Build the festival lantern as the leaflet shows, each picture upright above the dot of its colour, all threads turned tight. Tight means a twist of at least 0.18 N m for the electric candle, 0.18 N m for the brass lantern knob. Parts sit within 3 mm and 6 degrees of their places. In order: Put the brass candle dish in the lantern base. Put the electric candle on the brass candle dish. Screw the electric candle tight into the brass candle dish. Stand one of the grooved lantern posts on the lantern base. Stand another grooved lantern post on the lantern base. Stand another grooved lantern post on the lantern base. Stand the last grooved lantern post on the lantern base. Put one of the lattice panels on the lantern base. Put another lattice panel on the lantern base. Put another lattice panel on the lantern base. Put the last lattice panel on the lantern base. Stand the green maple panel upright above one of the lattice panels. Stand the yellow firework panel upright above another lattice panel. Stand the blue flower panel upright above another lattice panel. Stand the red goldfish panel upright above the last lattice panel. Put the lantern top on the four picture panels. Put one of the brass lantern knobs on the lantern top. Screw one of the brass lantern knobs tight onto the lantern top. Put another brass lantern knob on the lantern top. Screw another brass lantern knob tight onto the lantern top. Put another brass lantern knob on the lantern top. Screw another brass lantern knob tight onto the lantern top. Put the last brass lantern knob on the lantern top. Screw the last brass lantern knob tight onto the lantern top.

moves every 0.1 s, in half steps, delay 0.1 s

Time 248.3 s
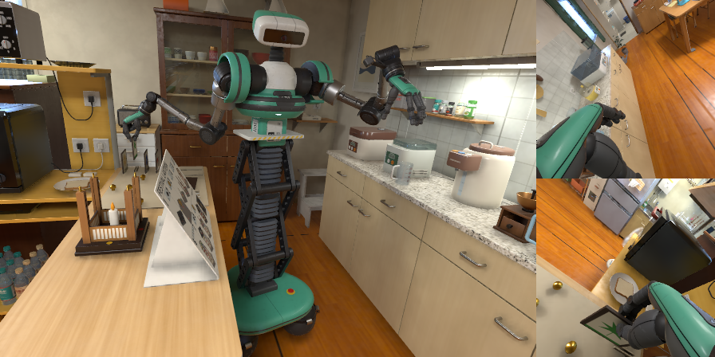C519 R340579604497600502403497476000t515538624i524553626m506554625r490542556l478541551e438567596 L606527493500600499453501588096t515512623i521394624m504394625r487393622l472396602e616530580

R540462398499500498500e511522452
R540464398e512516463
R539464397500500500500
R538466398
R534466396
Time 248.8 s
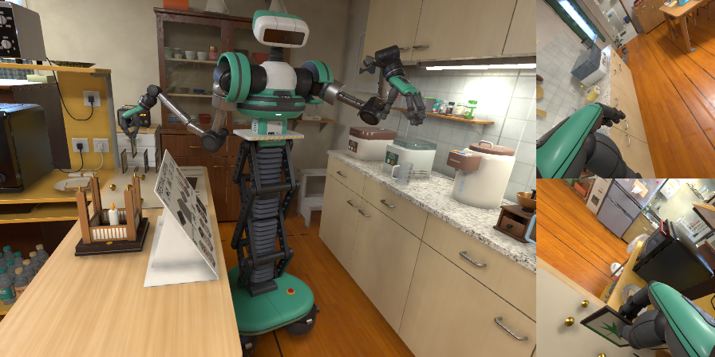C519 R351569578496600502403497477000t515538624i524553626m506554625r490542556l478541551e442573584 L606528493500600499453501588096t515512623i521394624m504394625r487393622l472396602e616530580

R533468394502500499500
R530472393
R527474393
R526474391500500500500
R523474391
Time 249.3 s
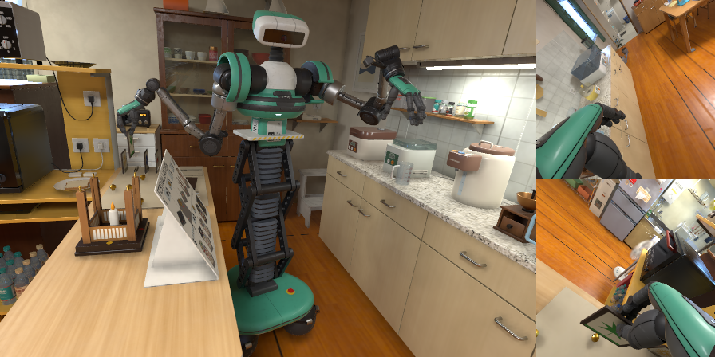C519 R359562552496600503403497477000t515538624i524553626m506554625r490542556l478541551e440575576 L606528493500600499453501588096t515512623i521394624m504394625r487393622l472396602e616530580

R520478390500500500500
R518480390
R517482388500500500500
R514484387500502500500t502513496m500492496r499501499
R511486387501502502500
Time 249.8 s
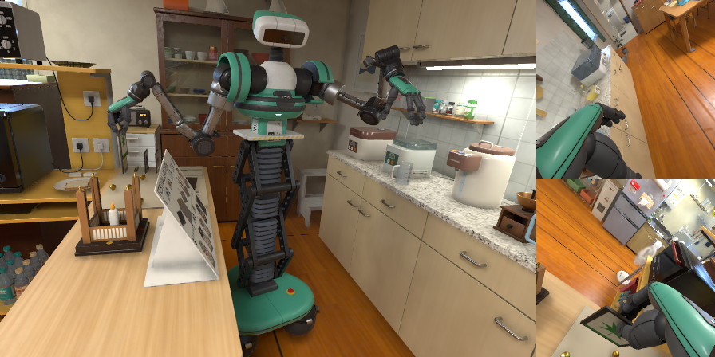C519 R364556523495600504403496477000t515538624i524553626m506554625r490542556l478541551e432573564 L606528493500600499453501588096t515512623i521394624m504394625r487393622l472396602e616530580

R508488386e463478445
R507488387e464474442
R507488387
R507490387498500501500
R505490386499500503500
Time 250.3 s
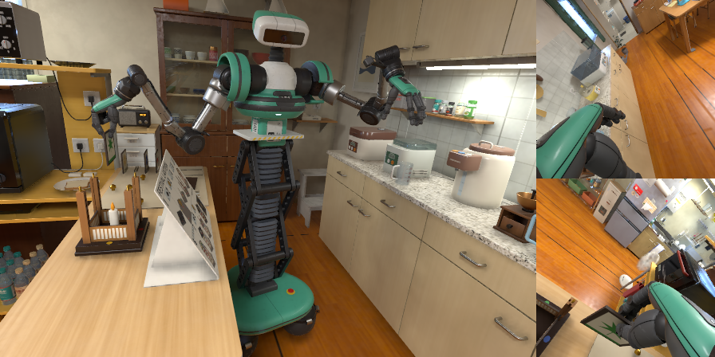C519 R367553494495600505402496478000t515538625i524553626m507553625r490543556l478541551e422567549 L606528493500600499453501588096t515512623i521394624m504394625r487393622l472396602e616530580

R505490386
R507490387500500500500e482456433
R506490390e484454436
R506496397498500501500
R505514432
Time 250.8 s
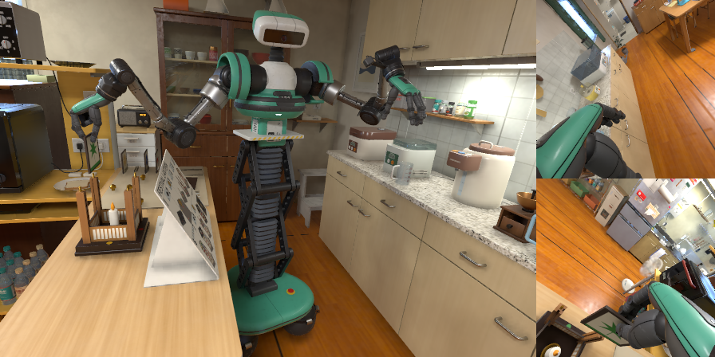C519 R368551465494600506402496479000t515538625i524553626m507553625r490543556l478541551e417557531 L606528493500600499453501588096t515512623i521394624m504394625r487393622l472396602e616530580

R503530469
R502526492
R500510500
hold
hold
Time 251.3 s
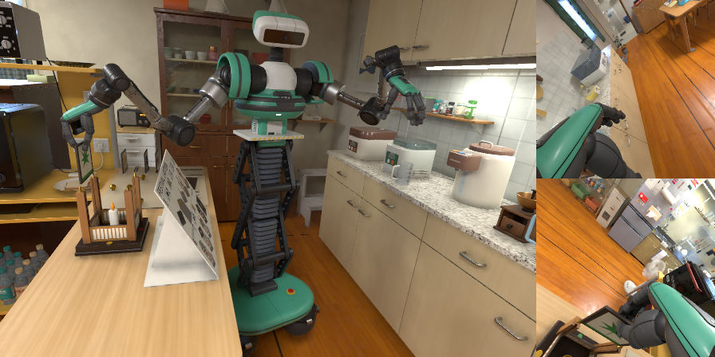C519 R369555456494600505402495479000t515538625i524553626m507553625r490543556l478541551e418555527 L606528493500600500453501588096t515512623i521394624m504394625r487393622l472396602e616530580

R495508503
R491514508501502497500
R493518507
R496518505
R498520501
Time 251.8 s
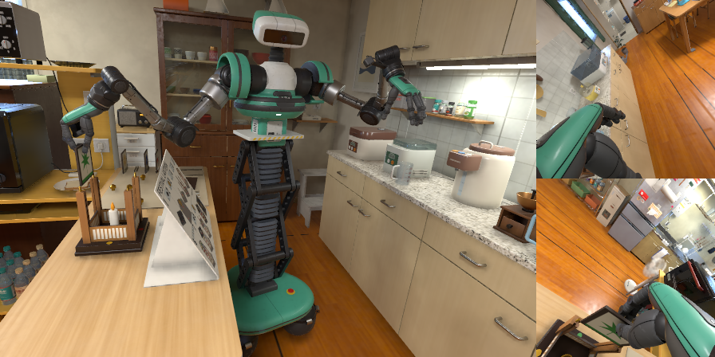C519 R367557457495600505402496480000t515538625i524553626m507553625r490543556l478541551e419556528 L606528493500600500453501588096t515512623i521394624m504394625r487393622l472396602e616530580

R500520500
R502520499
R501518502
R501512502
hold
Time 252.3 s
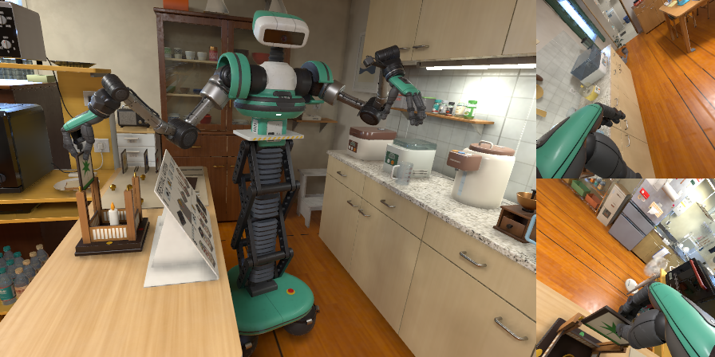C519 R367562457495600505402496480000t515538625i524553626m507553625r490543556l478541551e420558530 L606528493500600500453501588096t515512623i521394624m504394625r487393622l472396602e616530580

Rt503514495i498493498
R500498500
R500502500
R500520500
R500542500
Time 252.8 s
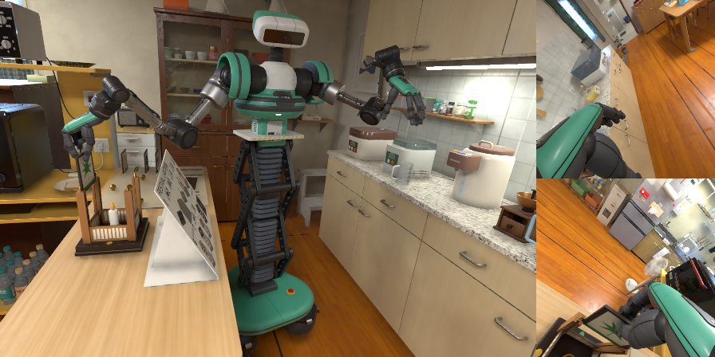C519 R367563457495600505402496480000t516538625i524553626m507553625r490543556l478541551e420558530 L606528493500600500453501588096t515512623i521394624m504394625r487393622l472396602e616530580

R500554500
R500556500
R498556501
R498556501e507512517
R500556500e506510516
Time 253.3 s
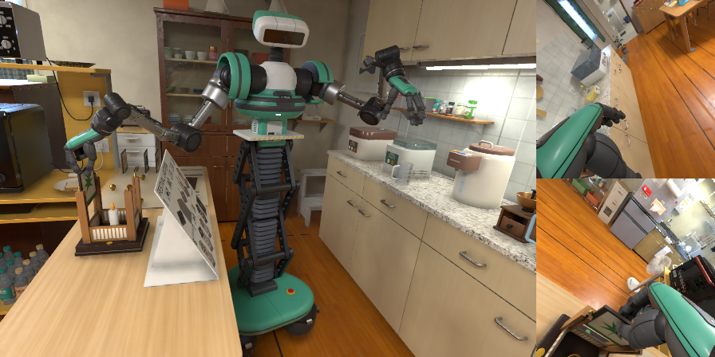C519 R367576457495600505402496480000t516538625i524553626m507553625r490543556l478541551e423562533 L606528493500600500453501588096t515512623i521394624m504394625r487393622l472396602e616530580

R500550500
R500540500
R500526500
R500512500
hold
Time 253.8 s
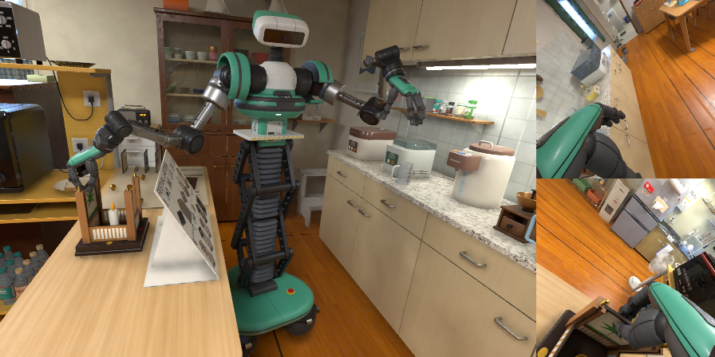C519 R367587457495600505402496480000t516538625i524553626m507553625r490543556l478541551e425564536 L606528493500600500453501588096t515512623i521394624m504394625r487393622l472396602e616530580

R500500500
hold
Rt501510497i499494498m499494497
Rt500503499i500498499m500498499
Rt500499500i500501500m500501500
Rt500499500i500502500m500502500
Rt500499500i500502500m500502500
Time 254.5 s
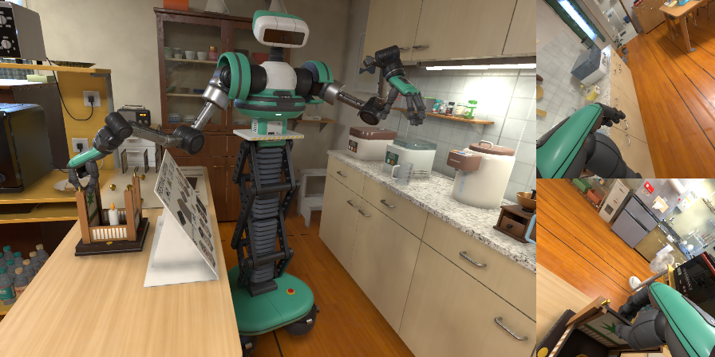C519 R367588457495600505402496480003t515536625i524554626m507555625r490543556l478541551e425564536 L606528493500600499453501588096t515512623i521394624m504394625r487393622l472396602e616530580

Rt500498500i500503500m500502500
Rt500495500i499507500m500505500r500499501l500499501
Rt500493500i499511500m500508500r500499502l500499504
Rt500495499i499508499r500498506l500499503
Ri500503499m499504500r500499504l501499506
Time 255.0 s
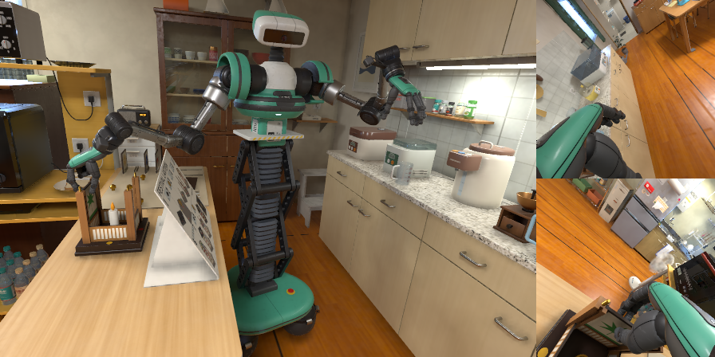C519 R367588457495600505402496480017t515530625i524563626m507562625r490542558l478540553e425564536 L606528493500600500453501588096t515512623i521394624m504394625r487393622l472396602e616530580

hold
Rr500500502l501499504
hold
Rr500500502
Rr500500502
Rr500500502
Rr500500502
R500494500r500500502
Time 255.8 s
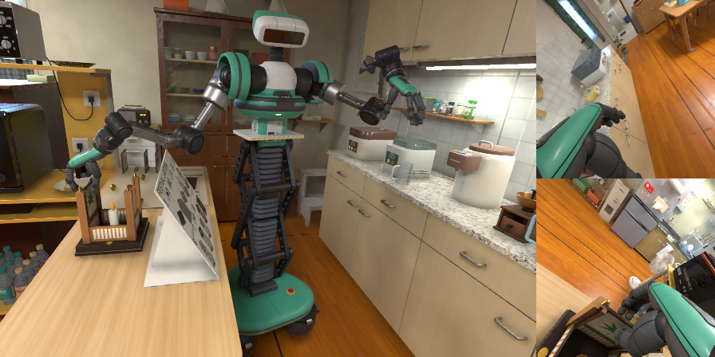C519 R367588457495600505402496480020t515529624i524564625m506564625r490540564l479539559e425564536 L606528493500600500453501588096t515512623i521394624m504394625r487393622l472396602e616530580

R500470500
R498442504
R490430528502500499500
R482434555504500499500
R472458584504500499500
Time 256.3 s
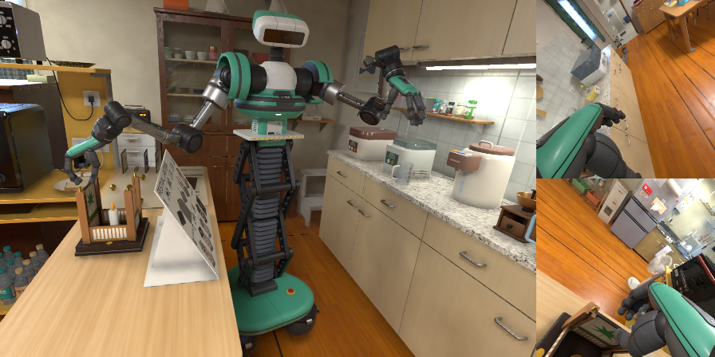C519 R366578459495600505402496480020t515529624i524564625m506564625r490540566l479539559e423563535 L606528493500600500453501588096t515512623i521394624m504394625r487393622l472396602e616530580

R467480602506500501500
R465496610507500500500e495520571
R465496610507500500500
R465496610507500500500
R465496610507500500500
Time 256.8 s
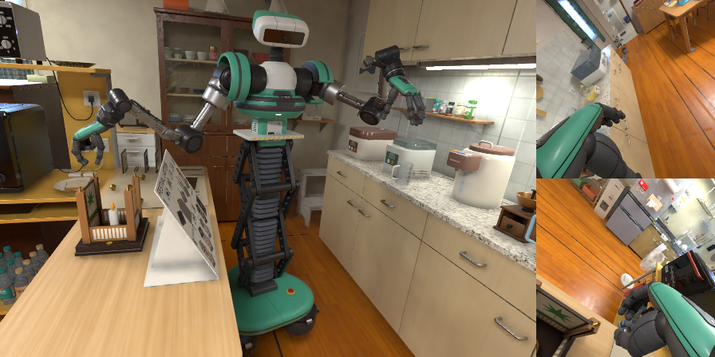C519 R358572484495599510402497479020t515529624i524564625m506564625r490540566l479539559e421567550 L606528493500600500453501588096t515512623i521394624m504394625r487393622l472396602e616530580

R465496610507500500500
R465496610506500501500
R465498610506500501500e506504566
R465500610508500502500
R465502610508498502500
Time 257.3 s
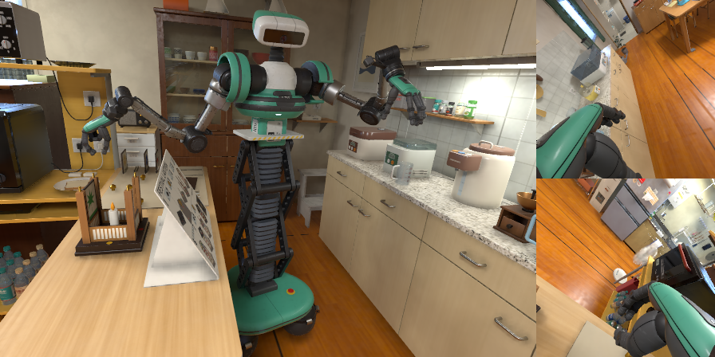C519 R350572512494599514402497479020t515529624i524564625m506564625r490540566l479539559e423569566 L606528493500600500453501588096t515512623i521394624m504394625r487393622l472396602e616530580

R467504609506498501500
R467506609506500501500
R468508610506500501500
R466510612506500501500
R467512609506500501500
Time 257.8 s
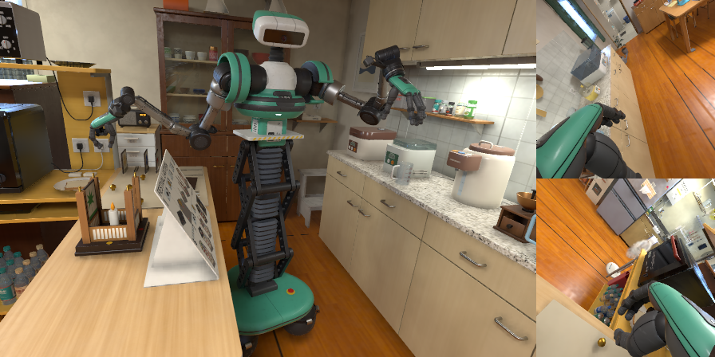C519 R341573540493598520403497478020t515529624i524564625m506564625r490540566l479539559e427569580 L606528493500600500453501588096t515512623i521394624m504394625r487393622l472396602e616530580

R467514609507500503500
R467516609507500503500
R467518609506500501500
R468520608506500501500
R468522608506500501500
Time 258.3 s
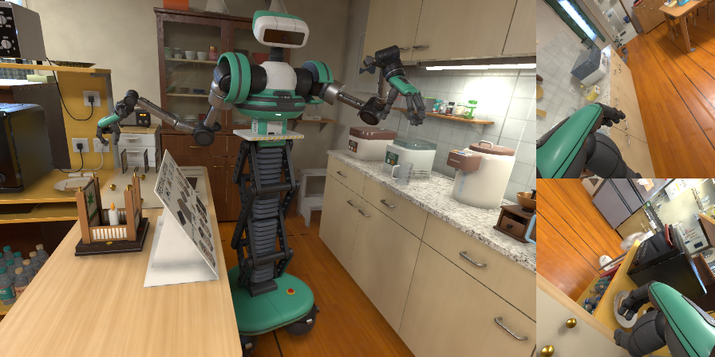C519 R331577571492596525403498477020t515529624i524564625m506564625r490540566l479539559e430566593 L606528493500600500453501588096t515512623i521394624m504394625r487393622l472396602e616530580

R468524608507500503500
R467524606507500503500
R469526605506500501500
R468526608506500501500
R468526608507500503500
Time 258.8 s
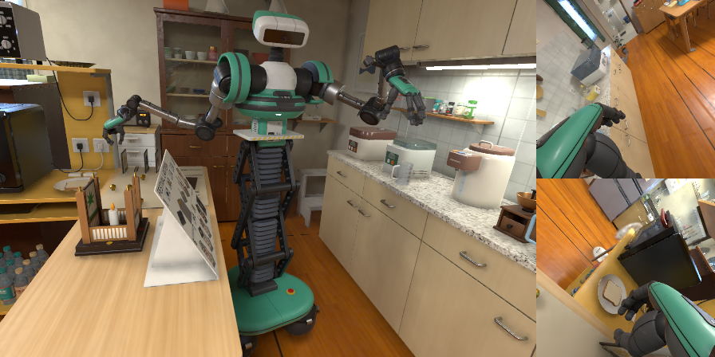C519 R323583596491595530403498477020t515529624i524564625m506564625r490540566l479539559e430562600 L606528493500600499453501588096t515512623i521394624m504394625r487393622l472396602e616530580

R469526605507498503500
R469526605507498503500
R470526602
R472528595505500504500
R482536563
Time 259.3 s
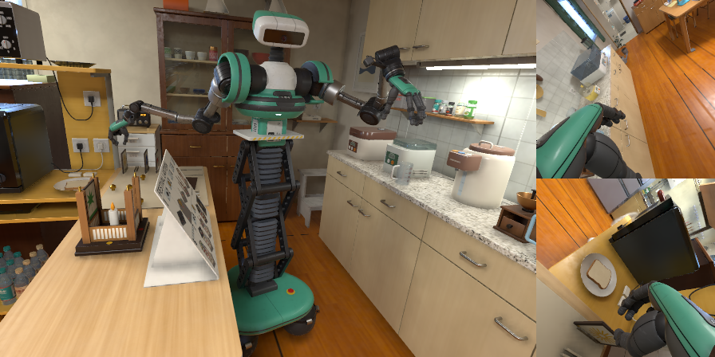C519 R315590623490593535403499476020t515529624i524564625m506564625r490540566l479539559e426554606 L606528493500600499453501588096t515512623i521394624m504394625r487393622l472396602e616530580

R492540527
R498528504
hold
hold
R500500500502500499500
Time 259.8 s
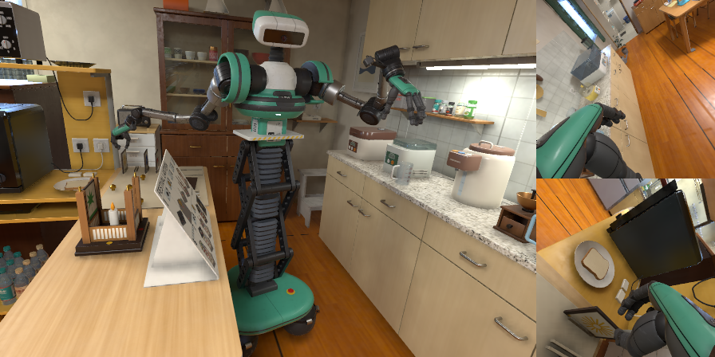C519 R312597632489593536403498476020t515529624i524564625m506564625r490540566l479539559e423552606 L605528493500600500453501588096t515512623i521394624m504394625r487393622l472396602e616530580

R500500500
hold
R499504498
R502522499500498500500
R502540499
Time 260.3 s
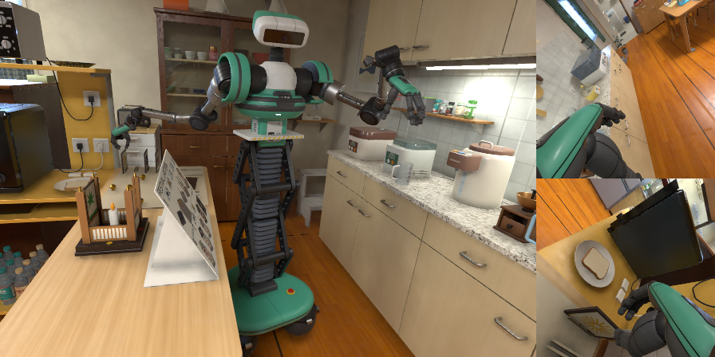C519 R312597632489592537403498476020t515529624i524564625m506564625r490540566l479539559e423552606 L606528493500600499453501588096t515512623i521394624m504394625r487393622l472396602e616530580

R503546501500498500500
R500540500
R500524500
hold
hold
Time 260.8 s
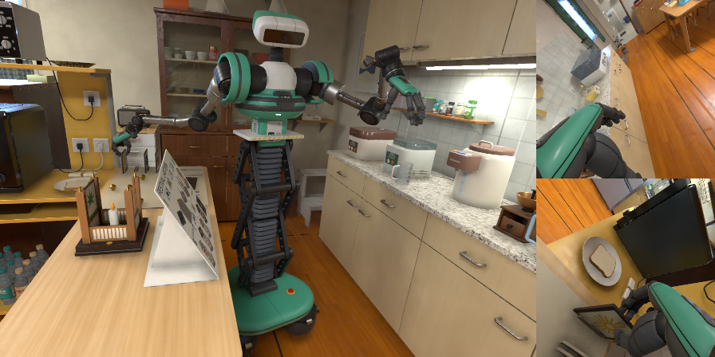C519 R312606632489592537403499475020t515529624i524564625m506564625r490540566l479539559e422553604 L605528493500600499453501588096t515512623i521394624m504394625r487393622l472396602e616530580

hold
Rt500503500i500495500m500495500
hold
Rt500503500i500495500m500495500
Rt500503501i500495500m500495500
Ri500495500m500495500
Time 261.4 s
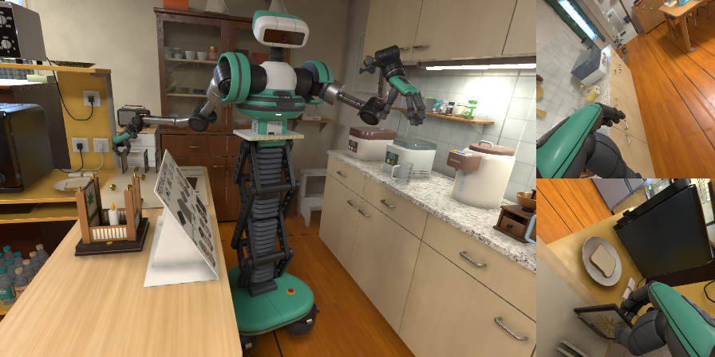C519 R312606632489592537403498475012t515532624i524560625m506559625r490540566l479539559e422553605 L606528493500600499453501588096t515512623i521394624m504394625r487393622l472396602e616530580

Rt500504500i500495500m500495500
Rt500506500i500495500m500495500
Rt500506500i500495500m500496500
R500500500t500502499i500499499m500499499
Rt500507497i499497498m500497498r500500499l500500499
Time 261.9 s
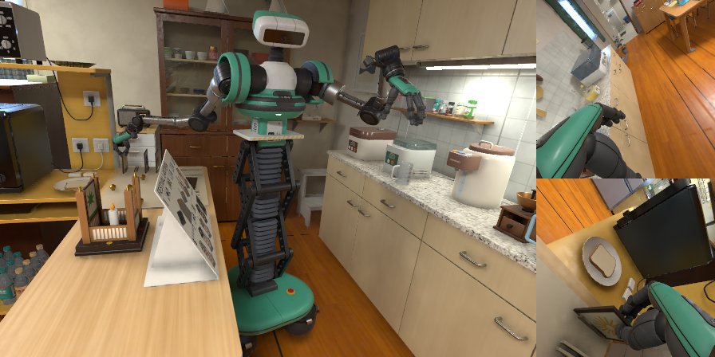C519 R312606632489592537403498475002t515536625i524553626m506553626r490540566l479539559e422553605 L606528493500600499453501588096t515512623i521394624m504394625r487393622l472396602e616530580

Rt501512495i498495497m500495496r500500497l501500497
Rt501513495
R500484500i498494498m499494497r500500497l501501497
R500456500t501512496r500500497l501501497
R498438501e506496508
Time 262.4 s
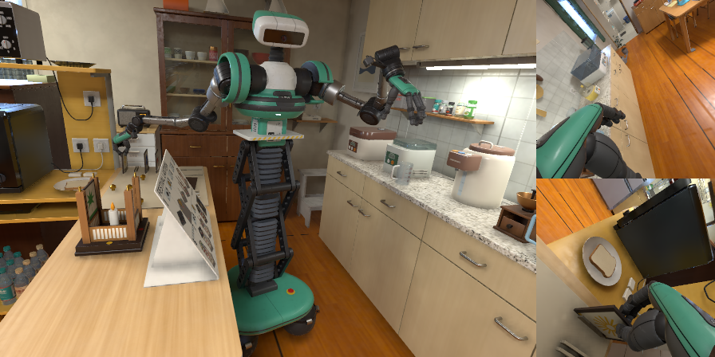C519 R312606632489592537403499475001t515537624i523553625m507553625r490540563l479539556e422553605 L605528493500600499453501588096t515512623i521394624m504394625r487393622l472396602e616530580

R500440500r500500497l500500498e503494508
R500458500
R498478501500500500500r500501497l500500498
hold
hold
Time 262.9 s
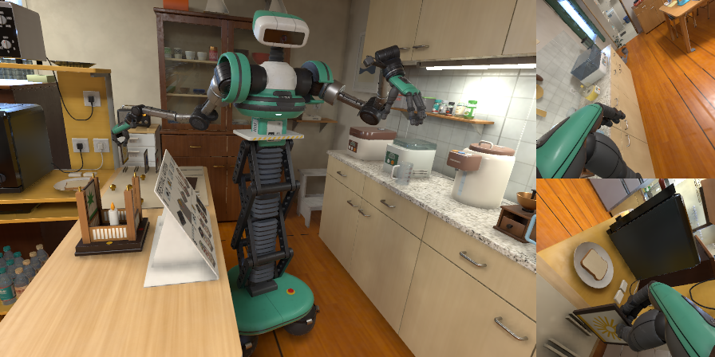C519 R312594632489592537403498475000t515537624i523553625m506553625r490540559l479540553e423552607 L606528493500600499453501588096t515512623i521394624m504394625r487393622l472396602e616530580

Rr500501498l500501499
R505490489500498500500
R512472475500494500500
R522460449500488500500r499501499l500501499
R531460424500480500500
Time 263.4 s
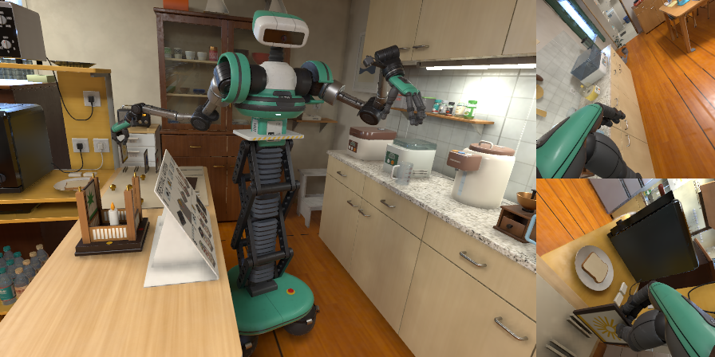C519 R313590628488592537404498472000t515537624i523553625m506553625r490542556l478541551e424552607 L605527493500600499453501588096t515512623i521394624m504394625r487393622l472396602e616530580

R539464404497476499500e538534489
R542466397497474499500e530548463
R542466397499474498500e524548453
R542466397499474498500e517540453
R540464398499474498500e514532457
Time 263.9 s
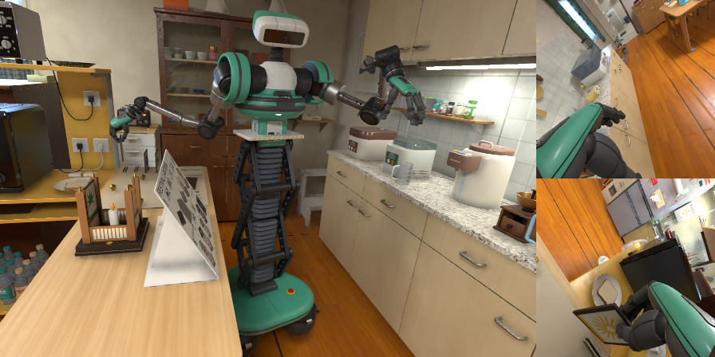C519 R324581604480592533412498453000t515537624i523553625m506553625r490542556l478542551e433561603 L606527493500600499453501588096t515512623i521394624m504394625r487393622l472396602e616530580

R541464400499474498500e512524468
R541464400499474498500
R543464399499474498500
R542464397499474498500
R542466397499474498500
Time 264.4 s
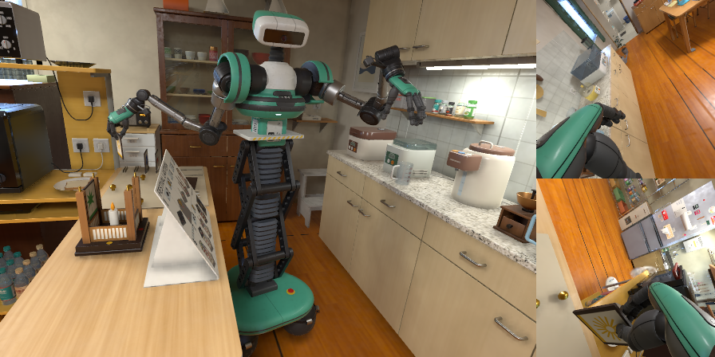C519 R336571576472592527426498432000t515537624i523553625m506553625r490542556l478542551e437567595 L606528493500600499453501588096t515512623i521394624m504394625r487393622l472396602e616530580

R542468397497474499500
R542470397497474499500e493508478
R542472397499474498500e488506474
R542472397499474498500e483504475
R542474397499474498500e480502477
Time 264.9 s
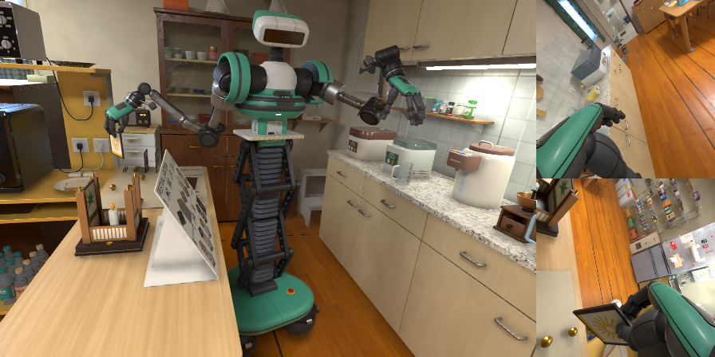C519 R346564553467592521441498419000t515537624i523553625m506553625r490542556l478542551e436569591 L606527493500600499453501588096t515512623i521394624m504394625r487393622l472396602e616530580

R542476397497474499500
R542476397497472499500
R543478399499472498500
R544480396500474500500
R544482396500474500500e464490476
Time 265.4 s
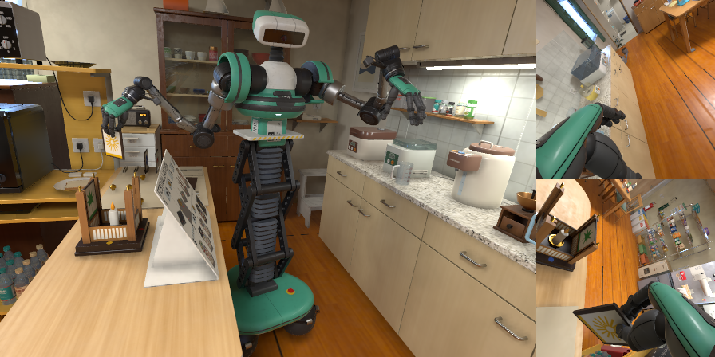C519 R357558526464592512462497407000t515537624i523553625m506553625r490542556l478542551e430569585 L606528493500600499453501588096t515512623i521394624m504394625r487393622l472396602e616530580

R542482397497474499500e462488472
R543484399497474499500
R544486396497474499500
R544488396499472498500
R544490396499472498500t500511497r500501500
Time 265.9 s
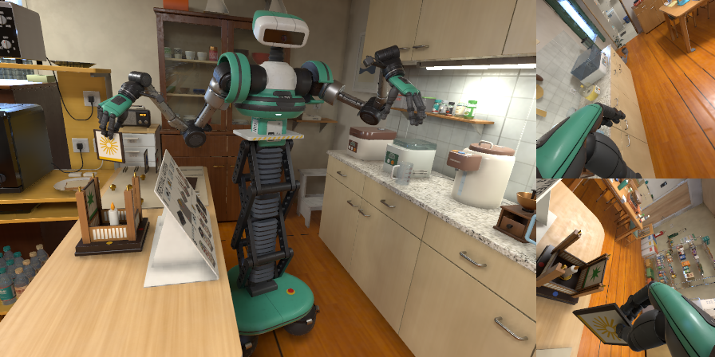C519 R368555499462592503484497401000t515537624i523553625m506553625r490542556l478542551e420566577 L606528493500600499453501588096t515512623i521394624m504394625r487393622l472396602e616530580

R544490396497474499500
R542490397497474499500
R542490397497474499500
R544490396497472499500
R544488396497472499500
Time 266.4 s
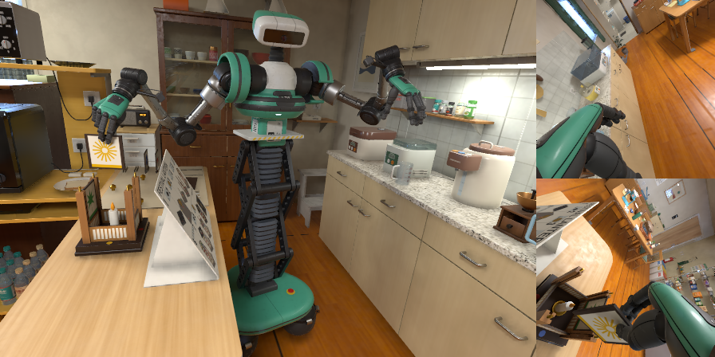C519 R380552473463593494508497400001t515537624i523553625m506553625r490543556l478542551e412562562 L606528493500600499453501588096t515512623i521394624m504394625r487393622l472396602e616530580

R543490399497474499500
R541492400497474499500
R533504420497480499500
R518522454497488499500
R509530484
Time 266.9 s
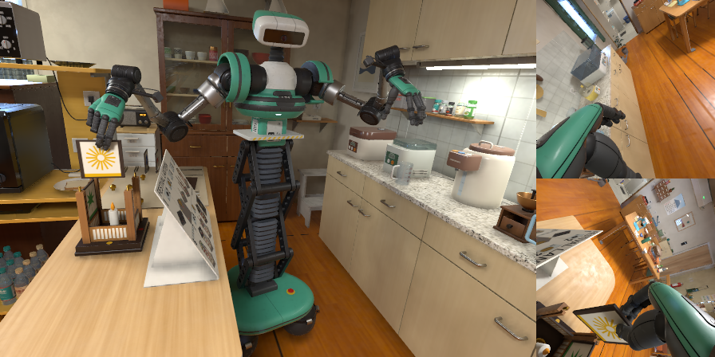C519 R390553448465593487529497404001t515537624i523553625m506553625r490543556l478542551e407554546 L606528493500600500453501588096t515512623i521394624m504394625r487393622l472396602e616530580

R502518499
hold
hold
hold
R498508501501502502500
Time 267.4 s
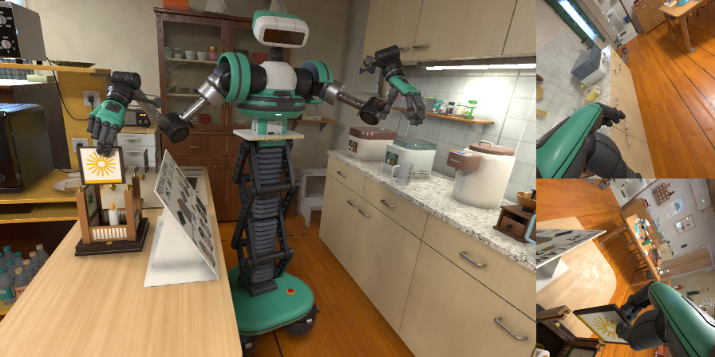C519 R390555448465593486529496404001t515537624i523553625m506553625r490543556l478542551e408555547 L606528493500600499453501588096t515512623i521394624m504394625r487393622l472396602e616530580

R498514504499504503500
R499518506
R501518504500502500500
R501518502
R500518500
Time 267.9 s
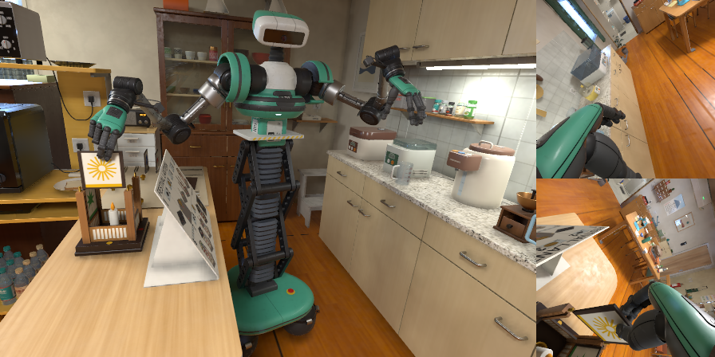C519 R390559449464592486527496404001t515537624i523553625m506553625r490543556l478542551e409557549 L606528493500600499453501588096t515512623i521394624m504394625r487393622l472396602e616530580

R500518500
R500518500
R500512500
hold
hold
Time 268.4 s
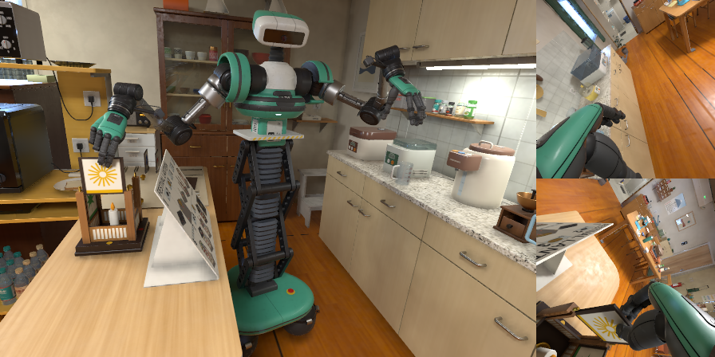C519 R390563449464592486527496404001t515537624i523553625m506553625r490543556l478542551e410558550 L606528493500600500453501588096t515512623i521394624m504394625r487393622l472396602e616530580

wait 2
R500520500
R500542500
R499556503
R501556502
R500558500
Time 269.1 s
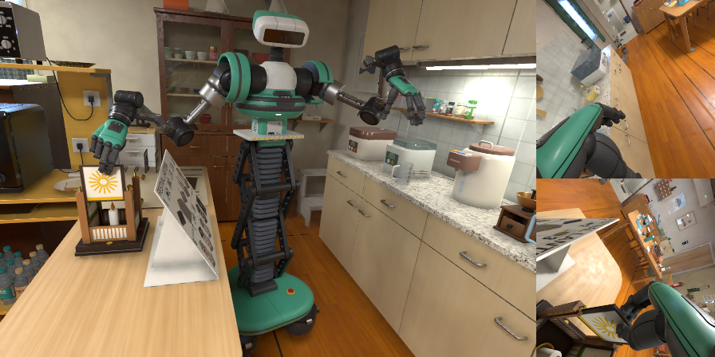C519 R389570449464592487527497404001t515537624i523553625m506553625r490543556l478542551e412560552 L606528493500600500453501588096t515512623i521394624m504394625r487393622l472396602e616530580

R500558500
R500556500
R501550502
R499538503
R501526502
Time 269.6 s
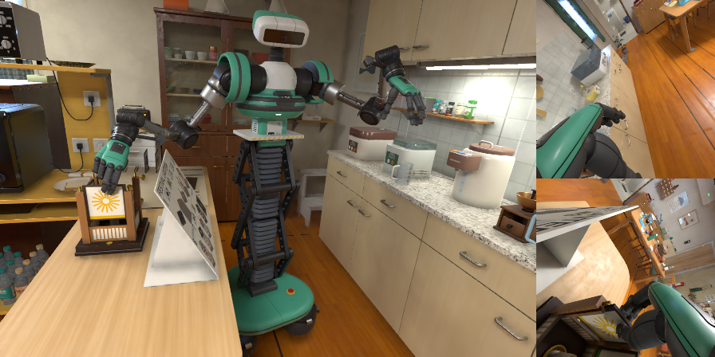C519 R389584448464592486527496404001t515537624i523553625m506553625r490543556l478542551e415564556 L606528493500600500453501588096t515512623i521394624m504394625r487393622l472396602e616530580

R500514500
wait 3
Rt501506498i500497499m500497499
Rt501500500i500499500m500499500
Rt500499500i500501500m500501500
Rt500499500i499502500m500502500
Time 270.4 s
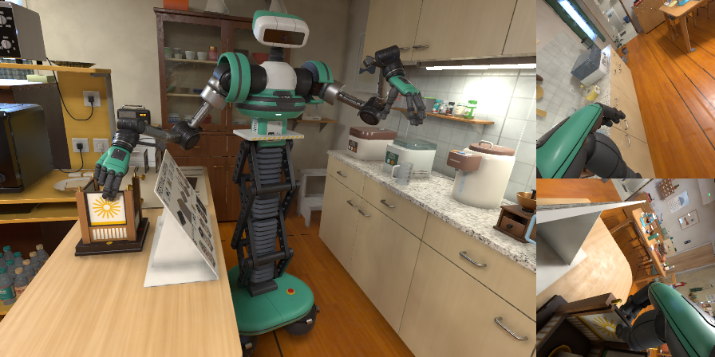C519 R389588449464592486527496404003t515536625i523554626m506553626r490543556l478542551e416564557 L606528493500600500453501588096t515512623i521394624m504394625r487393622l472396602e616530580

Rt500498500i500503500m500503500
Rt500497500i500503500m500503500
Rt500493500i500509500m500509500r500498504l500499503
Rt500495500i500508500r500499503
Rr500498507l501498506
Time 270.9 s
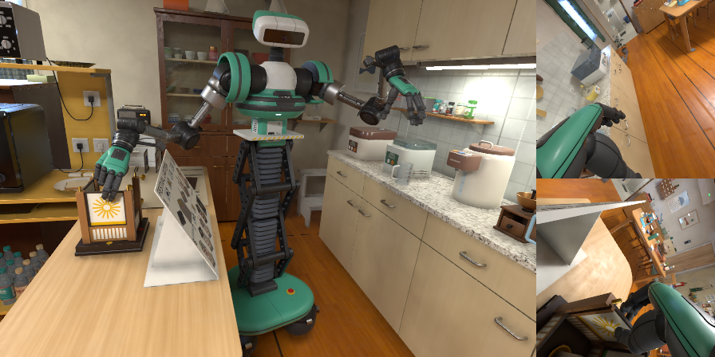C519 R389588449464592486527496404017t515530625i523562626m506562625r490542559l478541553e416564557 L606528493500600500453501588096t515512623i521394624m504394625r487393622l472396602e616530580

Rr500500504l501499503
Rr500500504
Rr500500502l500500502
Rr500500502
Rr500500502
Rl501500502
Rr500499501
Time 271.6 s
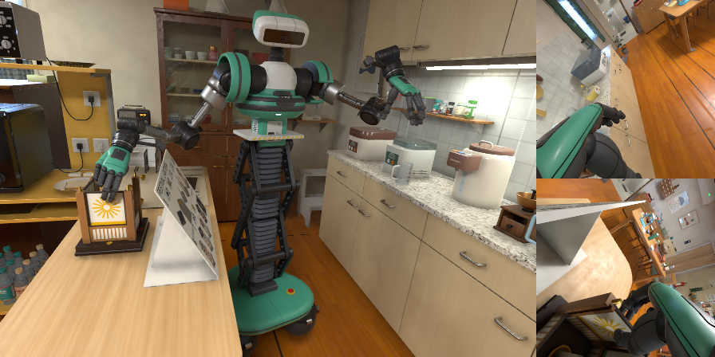C519 R389588449464592486527496404020t515529625i523564626m506564625r490541565l479539559e416564557 L606528493500600500453501588096t515512623i521394624m504394625r487393622l472396602e616530580

hold
R500484500
R500454500
R496434515500504500500
R487434542501510497500
R480456574502518496500
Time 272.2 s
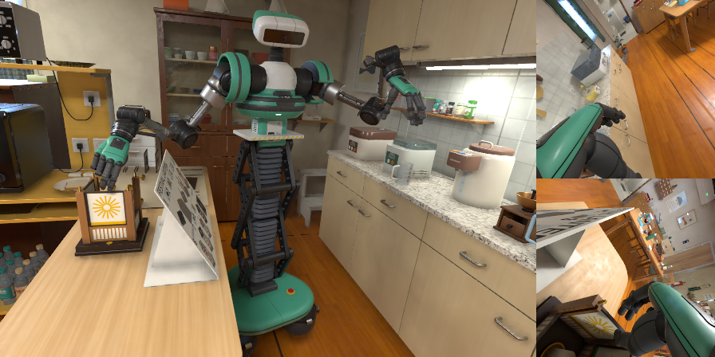C519 R389579451464592487525496403020t515529625i523564626m506564625r490540566l479539559e415563556 L606528493500600500453501588096t515512623i521394624m504394625r487393622l472396602e616530580

R473482597503522493500
R471502608503526493500
R469510612503528493500
R469512612503528493500
R469512612503528493500
